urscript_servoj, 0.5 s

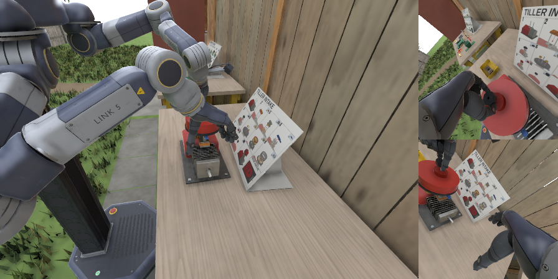R joints 77 71 -72 109 76 -75 1, 464 -290 320, 0 1 -100, 91 42 0, 96, tips 15 -12 123, 21 106 124, 4 107 126, -13 107 122, -28 105 102. L joints -10 103 -116 64 94 -105 146, 503 15 291, 0 0 -100, -19 -98 0, 18, tips 15 -23 124, 15 -66 125, 7 -45 62, -10 -43 56, -22 -41 51. Torso joints 632. Base. Camera 380 -688 606, 18 81 -56, 98 -20 1
servoj([1.3431, 1.2417, -1.2528, 1.8957, 1.3327, -1.3149, 0.0169]) # right
rq_move(0) # right
set_thumb([0.015, -0.012, 0.123]) # right
set_index([0.021, 0.106, 0.124]) # right
set_middle([0.004, 0.107, 0.126]) # right
set_ring([-0.013, 0.107, 0.122]) # right
set_little([-0.028, 0.105, 0.102]) # right
servoj([-0.1709, 1.8039, -2.0199, 1.1127, 1.6357, -1.8284, 2.5506]) # left
rq_move(208) # left
set_thumb([0.015, -0.023, 0.124]) # left
set_index([0.015, -0.066, 0.125]) # left
set_middle([0.007, -0.045, 0.062]) # left
set_ring([-0.010, -0.043, 0.056]) # left
set_little([-0.022, -0.041, 0.051]) # left
set_torso([0.632])
set_base([0.000, 0.000, 0.0000])

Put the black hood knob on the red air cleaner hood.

set_thumb([0.016, -0.013, 0.123]) # right
set_index([0.022, 0.106, 0.125]) # right
set_middle([0.004, 0.107, 0.125]) # right
servoj([-0.1723, 1.7949, -2.0220, 1.1111, 1.6304, -1.8224, 2.5539]) # left
rq_move(249) # left
set_thumb([0.017, -0.041, 0.119]) # left
set_index([0.018, -0.048, 0.119]) # left
set_middle([0.007, -0.045, 0.063]) # left
set_ring([-0.011, -0.043, 0.056]) # left
set_little([-0.021, -0.041, 0.051]) # left
set_base([0.000, 0.000, -0.0001])
